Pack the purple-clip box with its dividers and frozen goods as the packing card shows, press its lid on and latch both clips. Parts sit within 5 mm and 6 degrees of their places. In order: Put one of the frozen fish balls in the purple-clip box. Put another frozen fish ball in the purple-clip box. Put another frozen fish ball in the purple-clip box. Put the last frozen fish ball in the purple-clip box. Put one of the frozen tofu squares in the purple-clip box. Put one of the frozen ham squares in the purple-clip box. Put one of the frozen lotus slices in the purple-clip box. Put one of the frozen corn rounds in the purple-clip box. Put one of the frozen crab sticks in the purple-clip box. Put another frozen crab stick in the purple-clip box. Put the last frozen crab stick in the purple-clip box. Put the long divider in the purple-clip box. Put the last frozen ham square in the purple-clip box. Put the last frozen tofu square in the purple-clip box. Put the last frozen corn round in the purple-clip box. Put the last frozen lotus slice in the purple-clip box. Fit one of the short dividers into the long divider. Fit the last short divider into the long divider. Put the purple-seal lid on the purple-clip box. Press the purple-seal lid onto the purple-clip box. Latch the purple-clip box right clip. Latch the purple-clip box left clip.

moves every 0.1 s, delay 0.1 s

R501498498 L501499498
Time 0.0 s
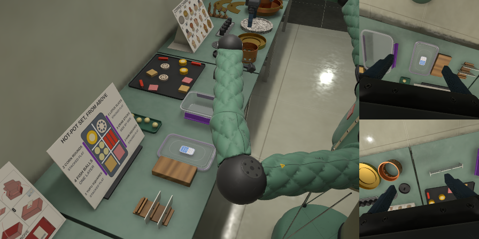C541 R595677642500600500465500406110e720646651 L543683488500600500465500406110e539646363

B502498501
R501498499 B506493502
L500499500 B512486504
B519479507
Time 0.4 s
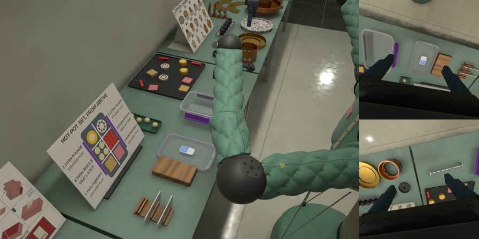C541 R594676643500600500465500406110e718646653 L542683489500600500465500406110e538646364

B524473509
B528467510
B531464511
B533463512
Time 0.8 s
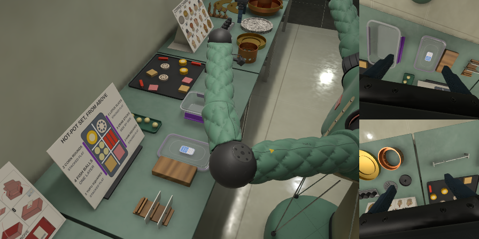C541 R582677657500600500468500405110e708646667 L534683502500600500468500405110e535646375

B535461512
B534462512
B533462512
B531465511
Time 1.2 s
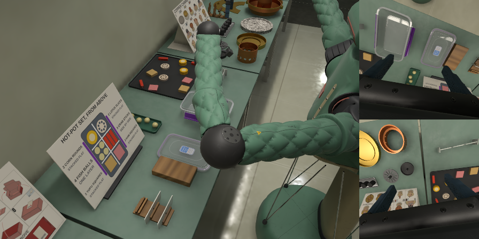C541 R567677673500600500471500404110e692646688 L525683516500600500472500404110e531646389

B527470509
B521476507
B515482505
B509489503
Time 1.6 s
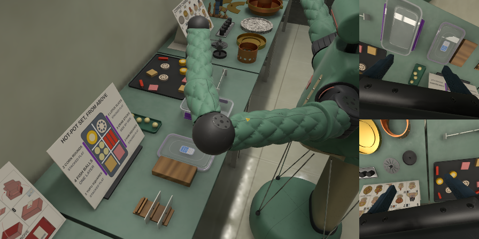C541 R555677685500600500474500403110e679646704 L518683527500600500474500403110e527646400

hold
hold
hold
hold
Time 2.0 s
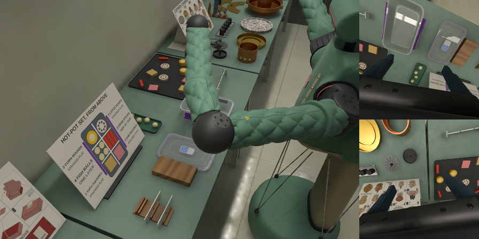C541 R554676686500600500474500403110e677646708 L517683527500600500474500403110e526646402

hold
hold
hold
hold
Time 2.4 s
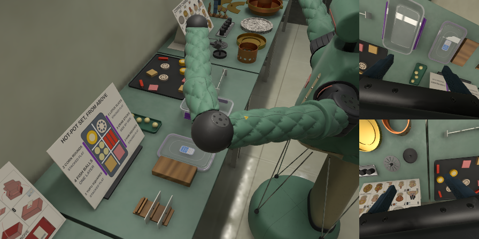C541 R554677687500600500474500403110e677646708 L517683528500600500474500403110e525646403

hold
hold
L491507500500497500460
L480517501500494500460
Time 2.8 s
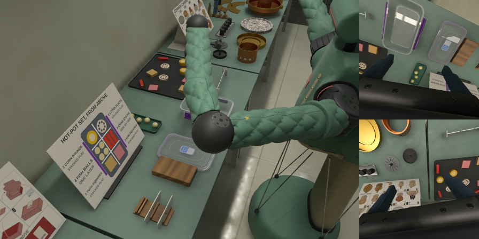C541 R554676686500600500474500403110e677646707 L517683528500600500475500403110e525646403

L471525502500491500460
L464529503500488500460
L463532503500488500469e492514510
L463532503501488501500
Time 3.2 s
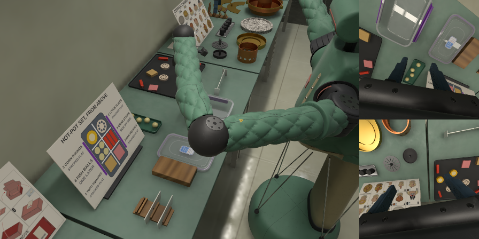C541 R554677686500600500474500403110e677646707 L503695530501600499490500401042e523652405

L462532503501487501500
L463531503500488501500
L463532503500488501500
L462532503500488501500
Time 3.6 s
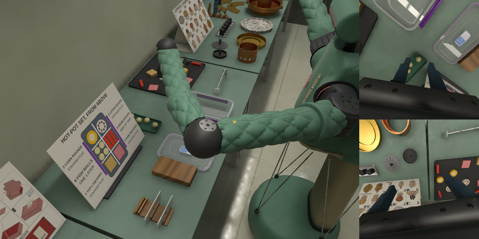C541 R554677686500600500474500403110e677646707 L486710532500600500508500400039e520658409

L462532503500488501500e490517520
L462531503501487501500e490515522
L462532503501487501500e490517523
L462532504501488501500e490517525
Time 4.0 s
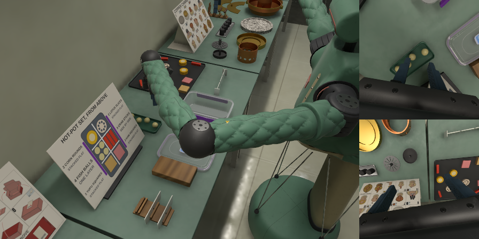C541 R554677686500600500474500403110e677646707 L468725533501600500527500404039e517665415

L463531503500488501500e490520526
L465530503500489501500e491519526
L475528502501492501500
L487521501501495501500
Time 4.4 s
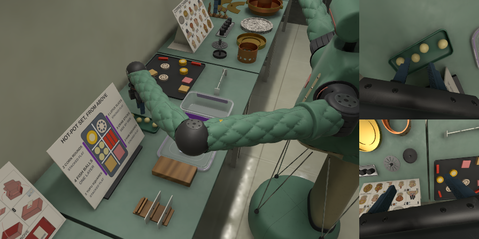C541 R554677686500600500474500403110e677646707 L453740535501600500543499410039e514672423

L496511499
L500502499
hold
hold
